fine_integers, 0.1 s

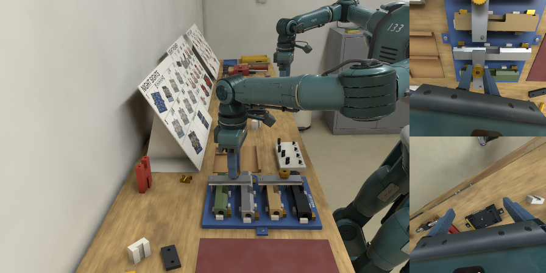R 391 -330 123, 0 0 -100, 15 99 0, 110. L 505 300 71, 0 0 -100, 8 100 0, 25. Base. Camera 387 1066 510, 22 -89 -41, -98 -21 -6
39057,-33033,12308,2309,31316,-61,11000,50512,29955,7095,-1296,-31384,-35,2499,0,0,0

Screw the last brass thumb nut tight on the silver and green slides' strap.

39066,-33040,12317,2309,31314,-58,11000,50517,29854,7195,-1295,-31384,-35,3499,-4,23,1
